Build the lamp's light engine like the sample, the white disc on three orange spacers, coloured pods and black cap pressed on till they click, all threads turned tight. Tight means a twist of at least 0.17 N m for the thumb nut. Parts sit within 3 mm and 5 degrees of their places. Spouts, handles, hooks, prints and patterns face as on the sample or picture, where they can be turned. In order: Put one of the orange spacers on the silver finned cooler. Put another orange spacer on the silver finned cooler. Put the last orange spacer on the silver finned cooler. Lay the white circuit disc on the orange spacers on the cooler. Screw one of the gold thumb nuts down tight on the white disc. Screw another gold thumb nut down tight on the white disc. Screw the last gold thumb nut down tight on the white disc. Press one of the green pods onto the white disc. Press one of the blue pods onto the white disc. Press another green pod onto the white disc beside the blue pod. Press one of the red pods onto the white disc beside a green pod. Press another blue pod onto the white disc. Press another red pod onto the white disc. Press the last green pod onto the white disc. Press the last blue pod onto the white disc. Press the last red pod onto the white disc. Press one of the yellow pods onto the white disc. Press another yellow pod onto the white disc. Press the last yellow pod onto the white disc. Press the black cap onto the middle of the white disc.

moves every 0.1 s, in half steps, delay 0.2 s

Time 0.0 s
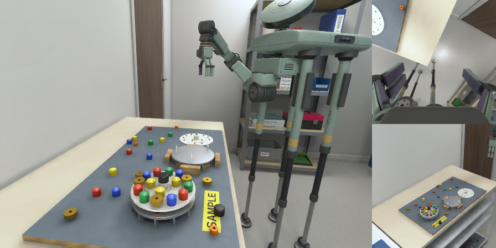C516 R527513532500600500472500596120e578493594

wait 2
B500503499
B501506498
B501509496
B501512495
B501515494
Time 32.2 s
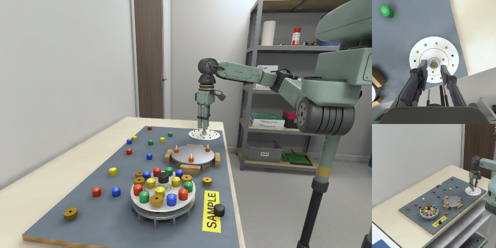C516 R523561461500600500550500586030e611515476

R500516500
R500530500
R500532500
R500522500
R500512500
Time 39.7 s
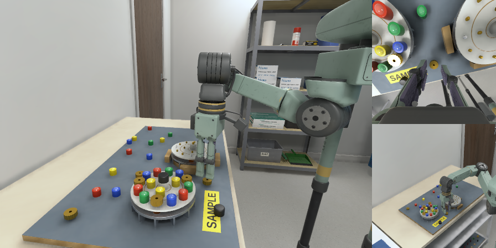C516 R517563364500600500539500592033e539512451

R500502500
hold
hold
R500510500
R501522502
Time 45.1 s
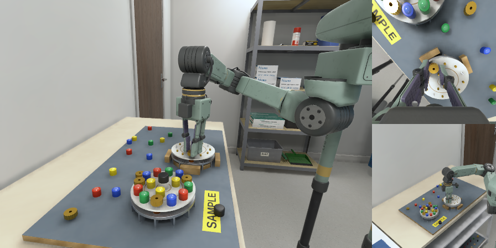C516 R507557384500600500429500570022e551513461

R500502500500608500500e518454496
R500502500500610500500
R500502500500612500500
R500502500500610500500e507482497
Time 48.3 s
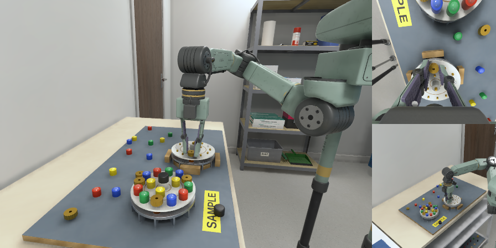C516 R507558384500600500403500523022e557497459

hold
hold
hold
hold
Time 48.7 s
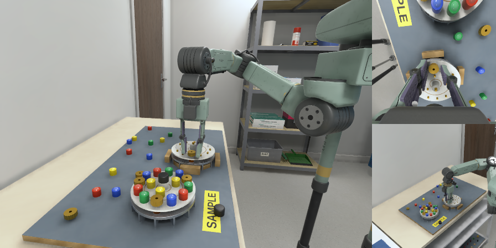C516 R507558384500600500402500522031e557497459

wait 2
R500500500500466500500
R502500499499430498500e486536508
R499500498499406498500
R499500498500392500500
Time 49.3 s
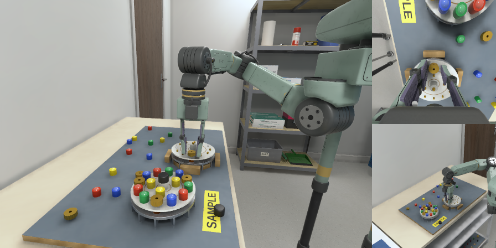C516 R507558384500600500400500497031e556501460

R500500500500386500500
R501500502500384500500e482548504
R500500500500382500500e490524502
R499500498500382500500e496508502
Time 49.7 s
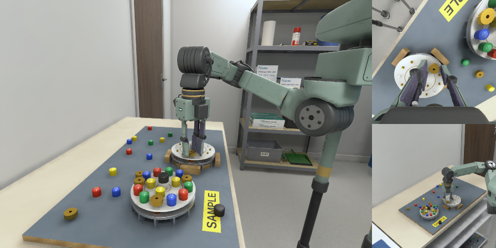C516 R507558384500600500434500425031e552510461

R502500499500382500500e502492499
R500500500500384500500e500500500
R500500500500382500500e502494499
R500500500500382500500e500502500
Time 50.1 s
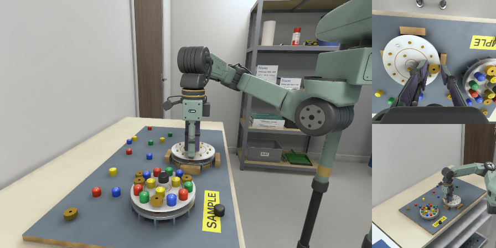C516 R507558384500600500515500401031e552511461

R500498500500382500500e497504499
R500500500500382500500e500500500
R500500500500384500500e503496501
R500500500500382500500e503496501
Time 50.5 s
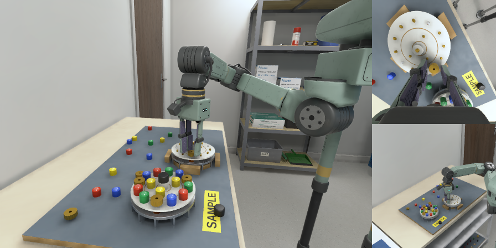C516 R507557384500600500585500448031e551511461

R500500500500382500500
R500500500500382500500e501502502
R500500500500384500500e501502502
R500500500500382500500e504490500
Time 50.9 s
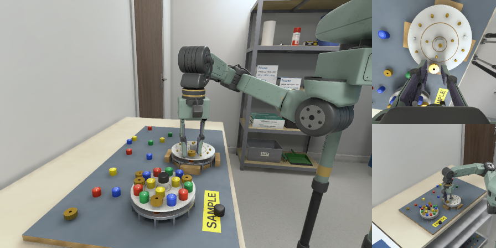C516 R507558384500600500595500531031e551512461

R500500500500382500500
R500500500500384500500e500500500
R500500500500382500500e501502502
R500500500500382500500e504488498
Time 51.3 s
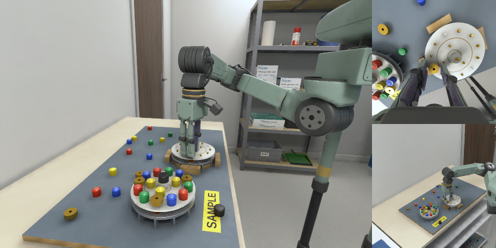C516 R507558384500600500538500592031e551512461

R500500500500382500500e497504497
R500500500500384500500
R500500500500396500500
R498500501500418500500
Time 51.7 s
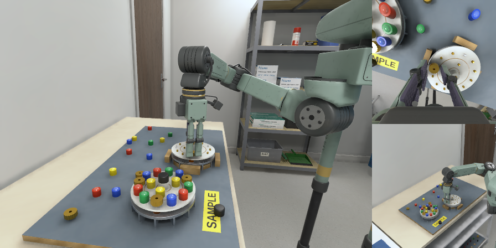C516 R507557384500600499454500589031e551514461

R500500500500450500500
hold
hold
hold
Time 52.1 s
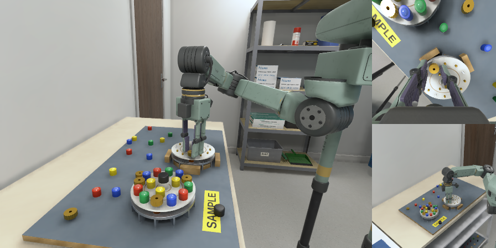C516 R507557384500600499423501564031e549518461

R500500500500500500469
hold
hold
hold
hold
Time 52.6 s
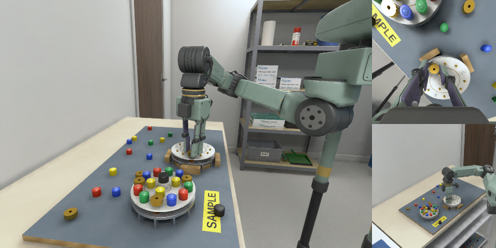C516 R507557384500600499423500564023e549518461

hold
hold
hold
hold
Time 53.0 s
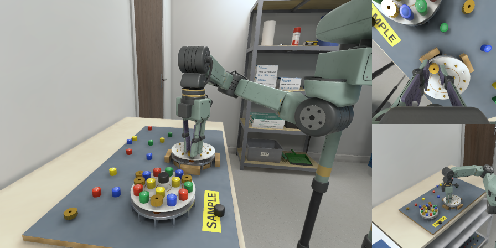C516 R507557384500600499423500564022e549518461

hold
R500500500500534500500
R500500500502570499500e512466501
R500500500502596499500
R500500500500608500500
R500500500500614500500
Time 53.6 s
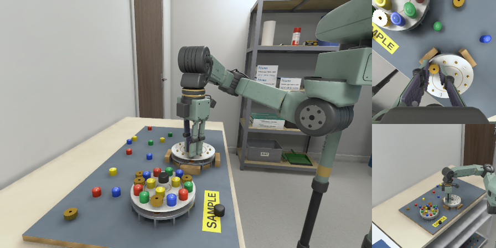C516 R507557384500600500449500586022e551513461

R500500500500616500500
R500500500500618500500
R500500500500618500500
R500500500500618500500e507478495
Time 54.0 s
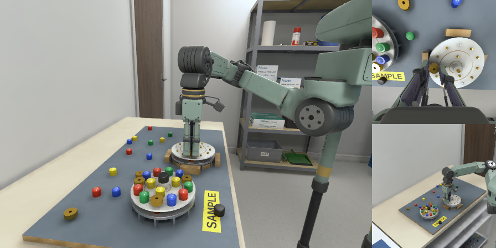C516 R507557384500600500530500595022e555504460

R500498500500618500500e497502499
R500498500500618500500e497502499
R500498500500618500500e499498498
R500498500500616500500e501494497
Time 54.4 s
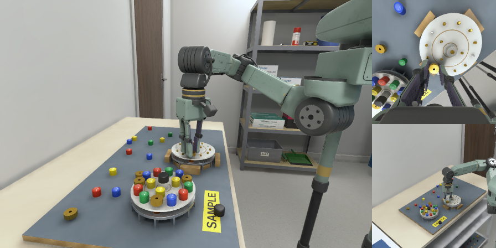C516 R507557384500600500592500539022e556501460

R500498500500618500500e497504499
R500498500500618500500e501494497
R500498500500618500500e501500502
R500498500500618500500e500498500
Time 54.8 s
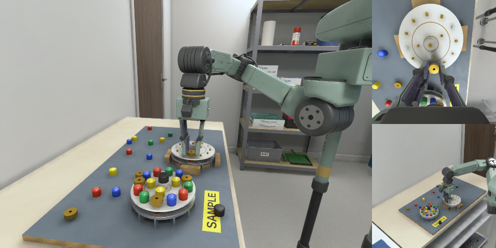C516 R507558384500600500589500455022e556501460

R500498500500618500500e496508502
R500498500500616500500e502494499
R500498500500618500500e499498498
R500498500500616500500e501502502
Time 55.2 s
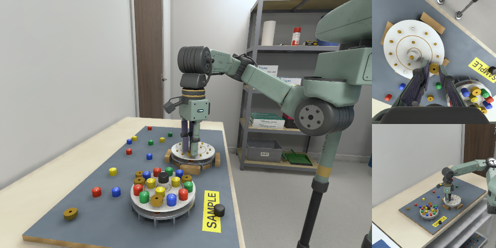C516 R507558384500600500523500403022e556501460

R500498500500618500500e501502502
R500498500500616500500e503498501
R502498499500616500500e503496501
R502498499500618500500e502502504
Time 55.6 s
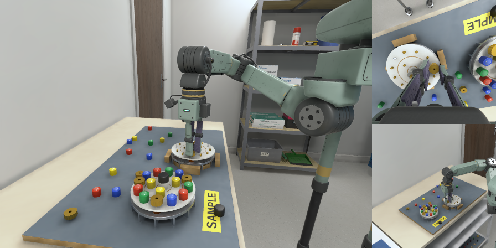C516 R507558384500600500441500419022e555501460

R500498500500616500500e503496501
R500498500500604500500
R500498500500584500500
R500498500500548500500e509480496
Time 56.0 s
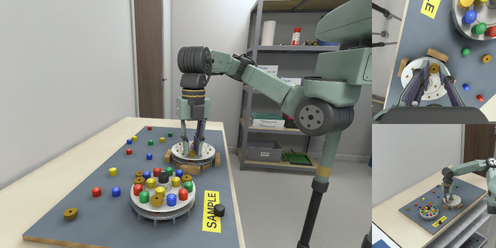C516 R507558384500600500400500491022e556498459

hold
R500498500500502500500
hold
R500498500500500500510
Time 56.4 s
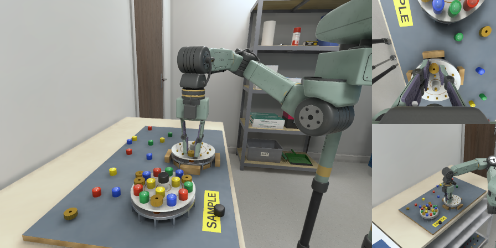C516 R507558384500600500402500521022e557496459

R500498500500500500509
hold
hold
hold
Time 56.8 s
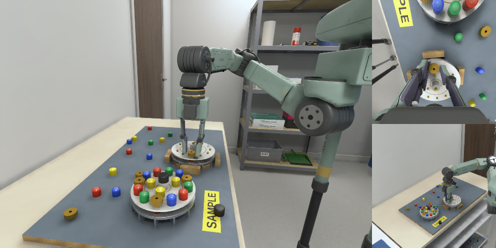C516 R507557384500600500402500521031e557496459

hold
R501500502500466500500
R501500502500430500500
R500500500500404500500e483546510
R499500498500394500500
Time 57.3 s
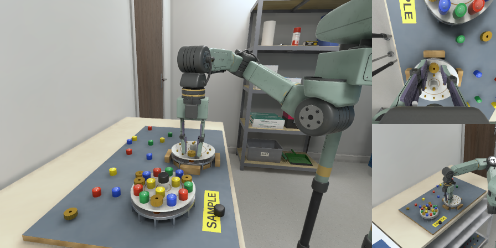C516 R507557384500600500400500496031e557499459

R499502498500386500500
R500502500500384500500
R500500500500384500500e488530503
R500500500500384500500e495514502
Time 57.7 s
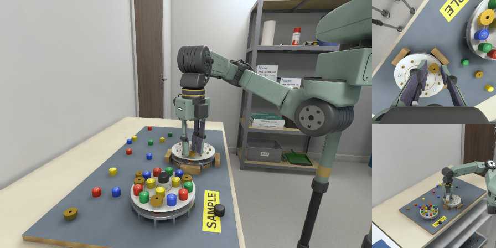C516 R507558384500600500435500424031e552509461

R500500500500384500500e496510502
R500502500500382500500e500500500
R500500500500382500500e501502502
R502500499500386500500e503494501
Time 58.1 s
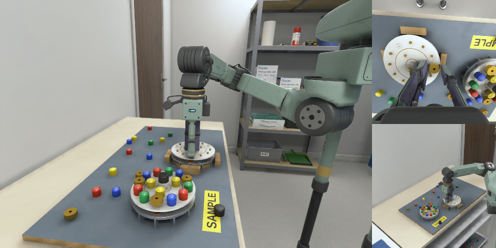C516 R507558384500600500516500401031e551511461

R500500500500382500500e500500500
R500500500500382500500e502494499
R500500500500382500500
R500500500500384500500e499498498
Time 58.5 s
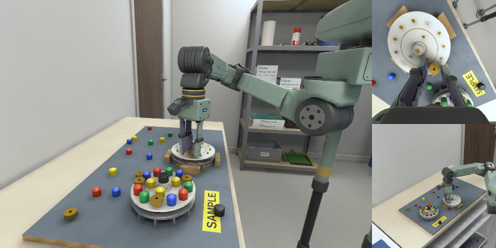C516 R507558384500600500585500448031e552511461

R500502500500384500500e500500500
R500500500500384500500e504490500
R500500500500382500500e500502500
R500500500500382500500e500500500
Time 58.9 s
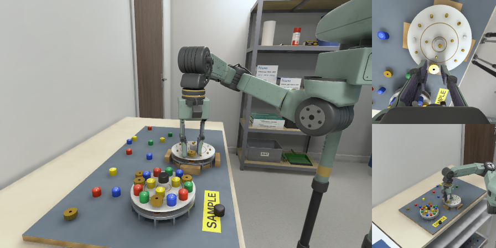C516 R507558384500600500595500531031e552511461

R500500500500384500500e498506501
R500500500500384500500e502496499
R500500500500384500500e502496499
R500500500500382500500e498506501
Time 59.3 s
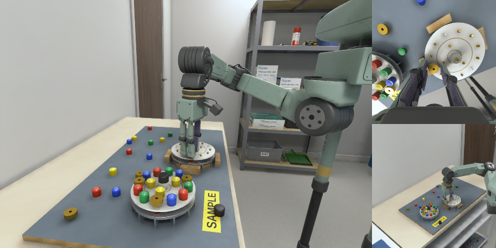C516 R507558384500600500539500592031e552511461

R500500500500384500500e497504499
R500500500500386500500
R500500500500398500500e491522500
R500502500500416500500
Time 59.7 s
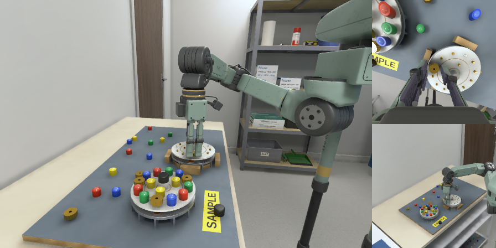C516 R507558384500600500455500589031e551513461

R500500500500450500500
R500500500
hold
hold
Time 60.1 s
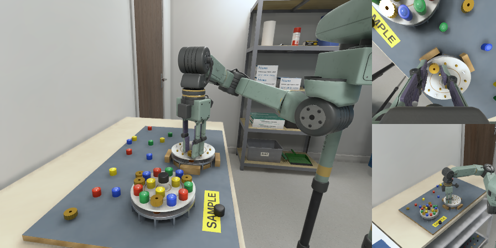C516 R507558384500600499424500564031e550516461

R500500500500500500469
hold
hold
hold
hold
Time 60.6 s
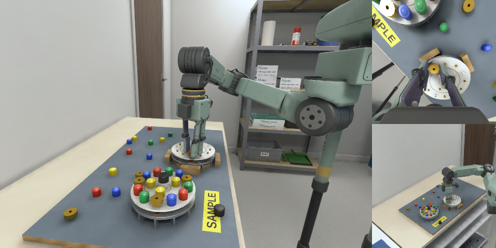C516 R507558384500600500424500565023e550516461

hold
hold
hold
R500500500500534500500
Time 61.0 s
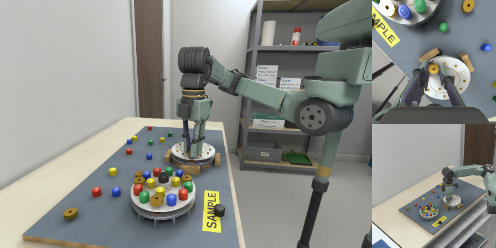C516 R507558384500600500424500565022e550516461

R502500499500570500500
R502500499500594500500
R502500499500610500500
R502500499500616500500
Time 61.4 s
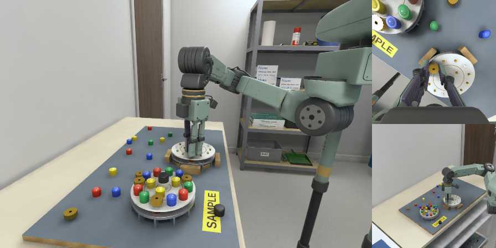C516 R507558384500600500458500591021e552512461

R502500499500618500500e519448494
R502500499500616500500
R502500499500618500500e508476494
R502500499500618500500e505486496
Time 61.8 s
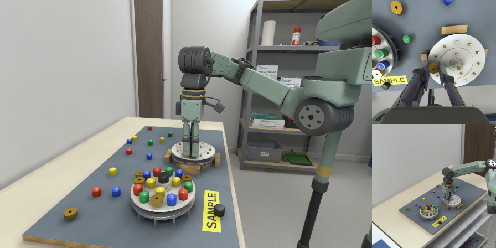C516 R507558384500600500541500591021e555502460

R499500498500618500500e497500499
R499500498500616500500e497500499
R499500498499618498500e496506500
R500500500500616500500e502496499
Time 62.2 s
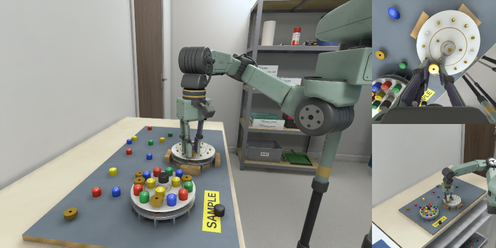C516 R507558384500600500596500527021e556501460

R500500500500618500500e498504501
R500500500500616500500e498504501
R499500498500616500500e500498500
R500500500500616500500e500498500
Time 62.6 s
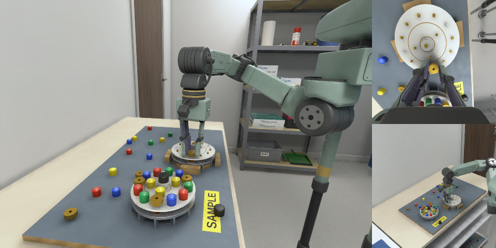C516 R507558384500600500583500444021e555501460

R500500500500618500500e500498500
R500500500500614500500e496510502
R500500500500618500500e502498499
R500500500500616500500e499500498
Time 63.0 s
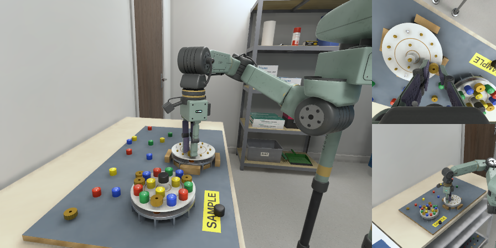C516 R507558383500600500511500401021e555501460

R500500500500616500500e501494497
R500500500500616500500e500500500
R500500500500616500500e504492498
R500500500500618500500e499506503
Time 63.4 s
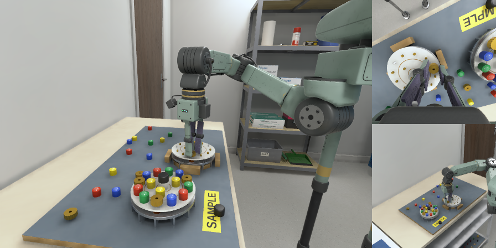C516 R507558384500600500432500426021e555501460

R500500500500616500500e502494499
R500502500500604500500
R500502500500586500500
R500502500500550500500
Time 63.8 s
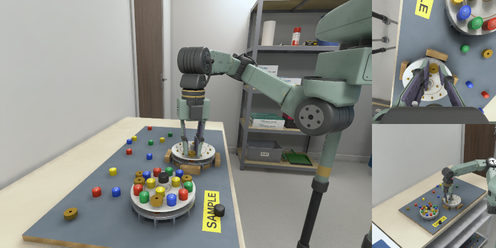C516 R507558384500600500400500501021e557498459

hold
hold
hold
R500500500500498500510
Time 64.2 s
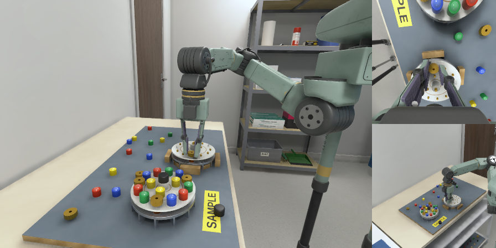C516 R507558384500600500403500523021e558495458

R500500500500498500509
hold
hold
R500500500
